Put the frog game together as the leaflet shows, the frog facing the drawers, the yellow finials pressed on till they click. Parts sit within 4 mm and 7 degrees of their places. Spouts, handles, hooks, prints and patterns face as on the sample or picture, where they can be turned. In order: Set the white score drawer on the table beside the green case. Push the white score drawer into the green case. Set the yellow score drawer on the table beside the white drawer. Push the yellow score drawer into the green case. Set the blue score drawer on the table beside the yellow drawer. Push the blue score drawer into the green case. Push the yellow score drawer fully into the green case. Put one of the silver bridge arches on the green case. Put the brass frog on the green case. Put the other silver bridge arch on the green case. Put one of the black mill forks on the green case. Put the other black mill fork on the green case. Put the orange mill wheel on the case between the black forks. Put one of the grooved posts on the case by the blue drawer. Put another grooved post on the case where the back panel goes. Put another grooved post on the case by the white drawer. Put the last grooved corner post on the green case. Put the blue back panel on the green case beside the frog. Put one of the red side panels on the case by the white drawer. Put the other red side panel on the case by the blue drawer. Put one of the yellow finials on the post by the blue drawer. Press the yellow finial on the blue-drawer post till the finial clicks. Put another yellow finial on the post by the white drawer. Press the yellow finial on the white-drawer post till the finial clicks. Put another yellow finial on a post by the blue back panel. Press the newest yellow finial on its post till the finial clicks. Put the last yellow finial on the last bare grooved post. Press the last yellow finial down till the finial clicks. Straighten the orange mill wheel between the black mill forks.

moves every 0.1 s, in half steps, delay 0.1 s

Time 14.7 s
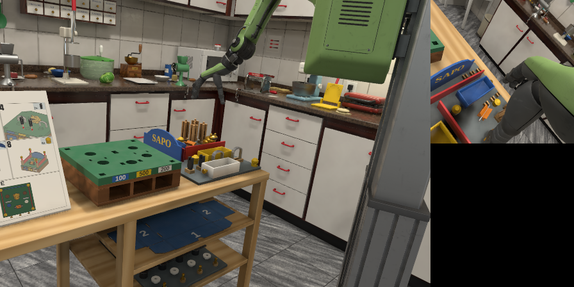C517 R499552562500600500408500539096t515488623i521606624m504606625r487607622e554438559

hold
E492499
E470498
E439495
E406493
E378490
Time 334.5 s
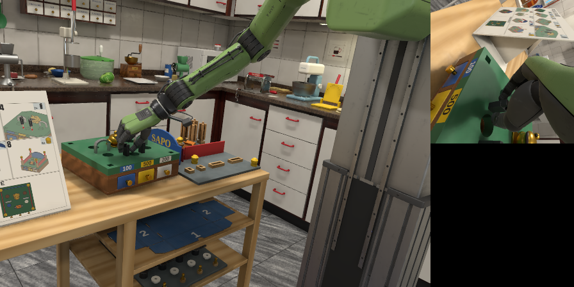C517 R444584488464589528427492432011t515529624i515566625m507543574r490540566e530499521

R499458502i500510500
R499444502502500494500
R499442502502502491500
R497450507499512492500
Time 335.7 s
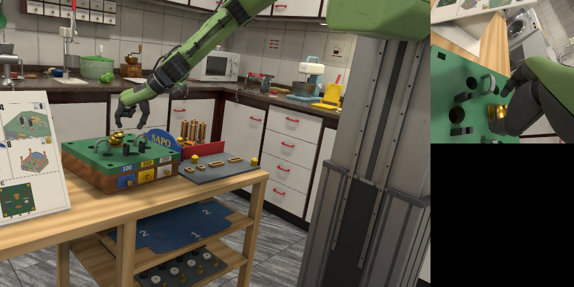C517 R443568499485595527405494470026t515519624i515575625m507543574r490540566e516475529

R497500529492534504500
R499498527491534505500
R500498528489534504500
R499498530489534507500
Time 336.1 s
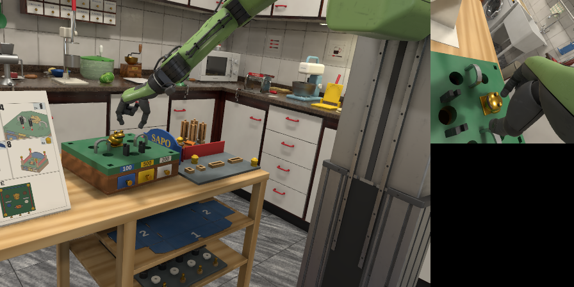C517 R443568505489597523401490497026t515519624i515575625m507543574r490540566e516474529

R499498530491534508500
R500500528491534508500
R502500530491532508500
R502498530490532510500
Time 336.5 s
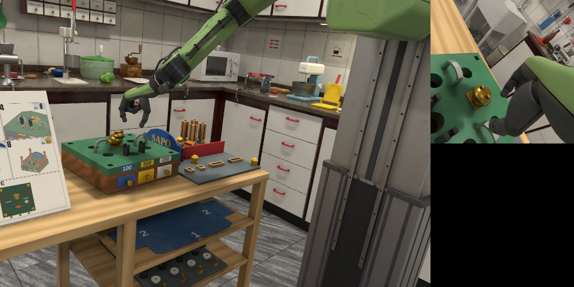C517 R443568511489598519404485523026t515519624i515575625m507543574r490540566e516474529

R502498530491534511500
R503500528491534511500
R503500528493532512500
R503498528493532512500
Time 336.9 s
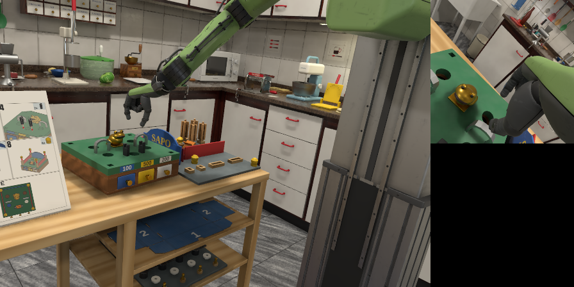C517 R443568518485598515414480547026t515519624i515575625m507543574r490540566e517476530

R503500528492534514500
R505500529493534515500
R506498531494532513500
R506498531494532513500
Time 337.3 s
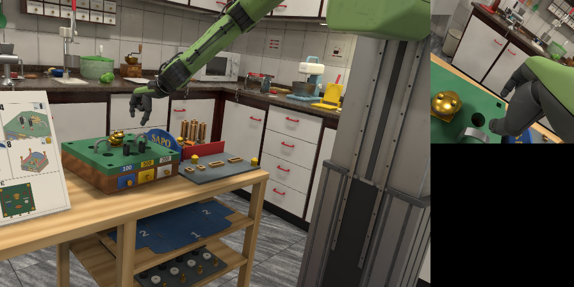C517 R444568524479597514431475568026t515519624i515575625m507543574r490540566e519479529

R507500529493532515500
R507500529495532516500
R507498529495532516500
R509498530495532516500
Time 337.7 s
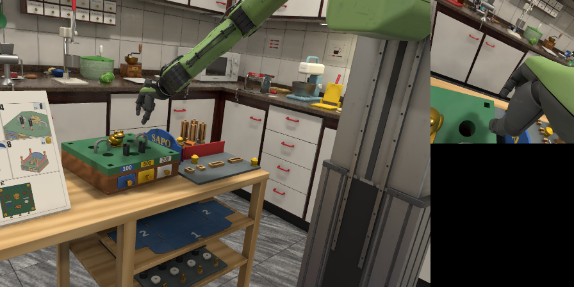C517 R445568531471595515452472583026t515519624i515575625m507543574r490540566e521482529

R509500530496532517500
R512500530496530517500
R513498528496530517500
R515498530498530519500
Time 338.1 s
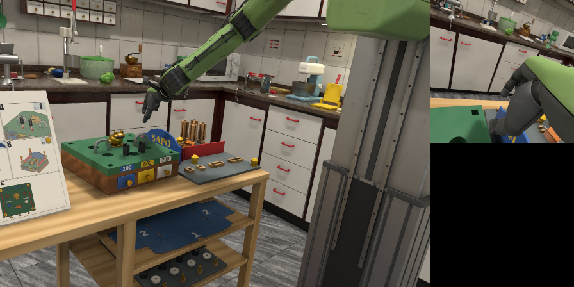C517 R447568537463591520477470593026t515519624i515575625m507543574r490540566e523485528

R513500528498532519500
R516500528498532519500
R517500527498530519500
R519498528499528520500
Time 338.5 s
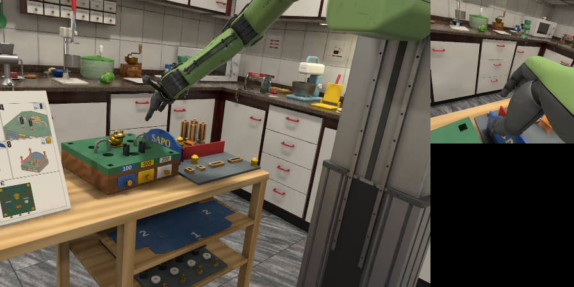C517 R450568544456586527503471596026t515519624i515575625m507543574r490540566e524489526

R517498527499528520500
R517500524501526518500
R517500521500524516500
R515500517500520516500
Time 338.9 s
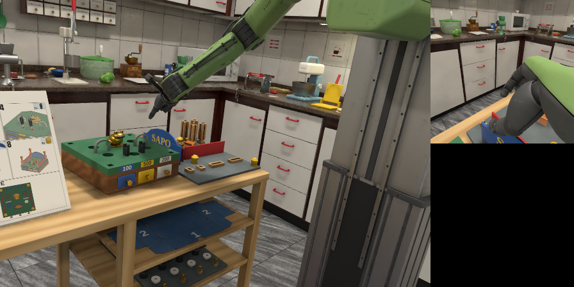C517 R454567550451579536527474593026t515519624i515575625m507543574r490540566e525491525

R510500513500516513500
R507500508501510506500
R503500503
R501500498500500500500
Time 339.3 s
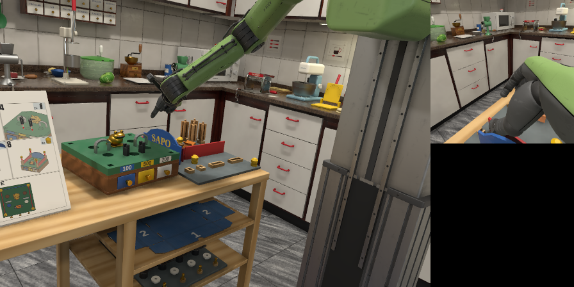C517 R455567553449575542538476589026t515519624i515575625m507543574r490540566e526493524

hold
B499500499
B496500489
B489500471
R505500504 B483501457
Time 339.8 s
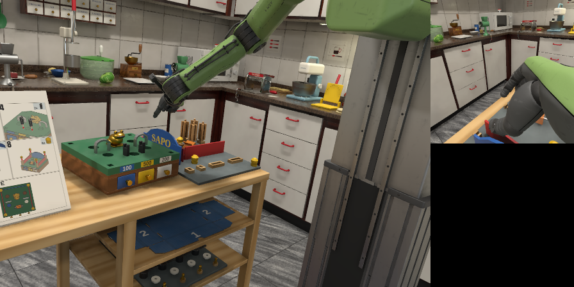C517 R459567556450576543540476588026t515519624i515575625m507543574r490540566e527493525

R510500507 B480501454
B482500463
B488500477
hold
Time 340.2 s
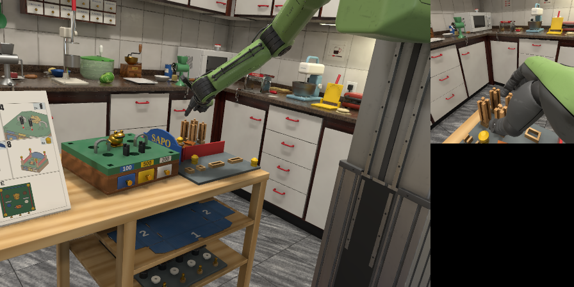C517 R486568577456575549551477583026t515519624i515575625m507543574r490540566e548493536

R488498493
R491500495
hold
hold
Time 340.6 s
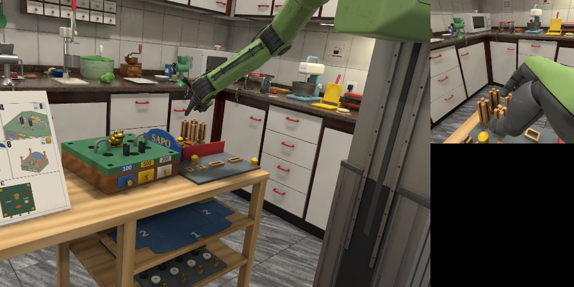C517 R485567576457576549551476582026t515519624i515575625m507543574r490540566e550493537

hold
hold
hold
hold
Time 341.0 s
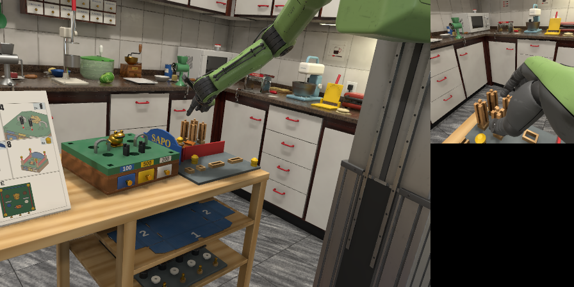C517 R486567577457575549552476582026t515519624i515575625m507543574r490540566e551493537

hold
R502522501494500503500
R502548501485500506500
R497564501481500505500
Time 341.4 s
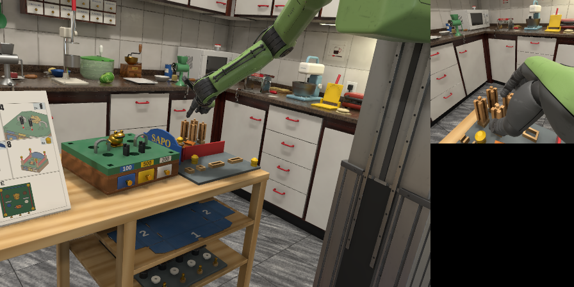C517 R486571577456577547552480583026t515519624i515575625m507543574r490540566e551494537

R497570501482502504500
R497568501484502500500
R500562500485502498500
R500550500489502499500
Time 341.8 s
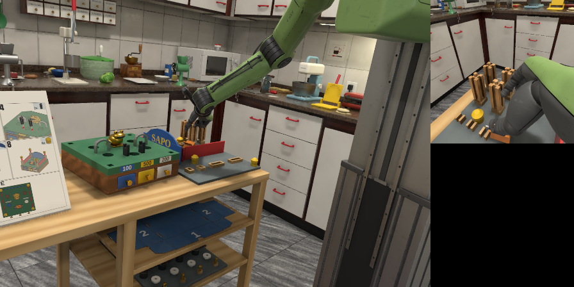C517 R486586577455581537553491584026t515519624i515575625m507543574r490540566e550503530

R500540500492502498500
R500522500
R501508498498500499500
hold
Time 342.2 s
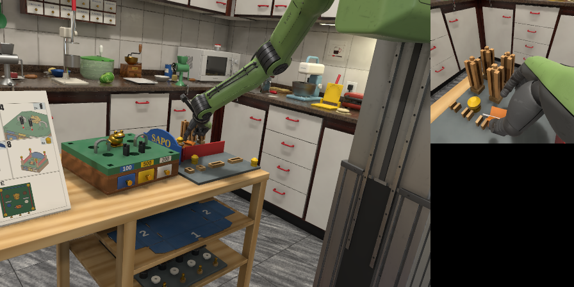C517 R486593577456584533554495584026t515519624i515575625m507543574r490540566e547508525

hold
R500498500
hold
hold
R499498502
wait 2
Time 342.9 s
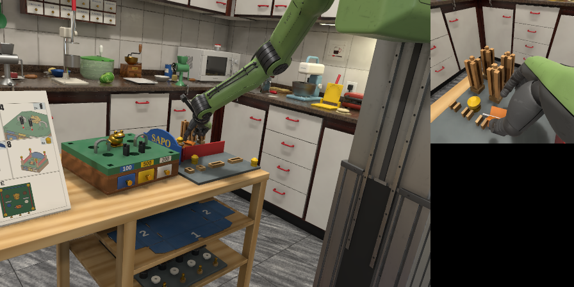C517 R486593577456584533554495584026t515519624i515575625m507543574r490540566e547508525

hold
R500516500497500498500
R502532501494502499500
R502534501492502498500
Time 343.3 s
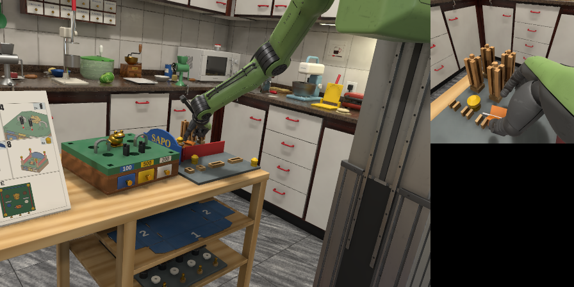C517 R486595577457585532554496584026t515519624i515575625m507543574r490540566e546508524

R500528500494500499500
R500522500494500499500
R501516498
R501508498
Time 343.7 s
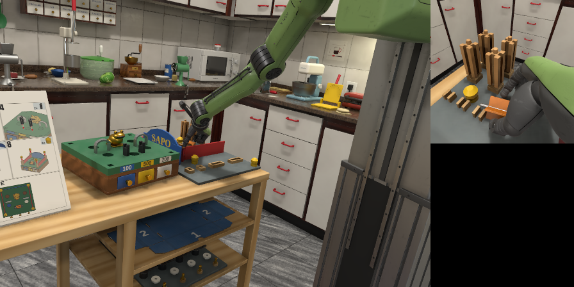C517 R486601578458586528555500584026t515519624i515575625m507543574r490540566e542512520

hold
R500500500500500500500
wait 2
R498500499
R500502500
R500504500
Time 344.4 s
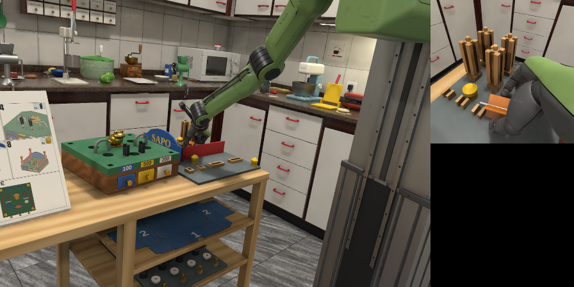C517 R486602577458587527555500584026t515519624i515575625m507543574r490540566e541512519

hold
hold
Rt500503500i500498500
Rt500505500i500496500
Rt500505500
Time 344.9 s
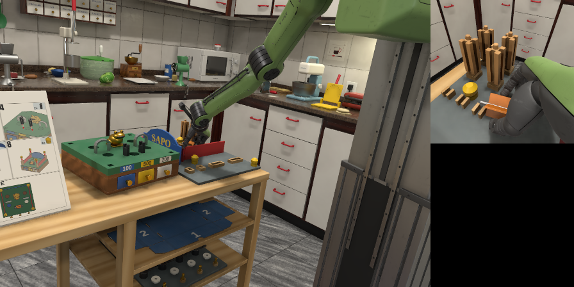C517 R486602577458587527555500584025t515519624i515575625m507543574r490540566e541512518

Rt500504500i500496500
Rt500503500i500496500
Rt500503500i500496500
Rt500503500i500496500
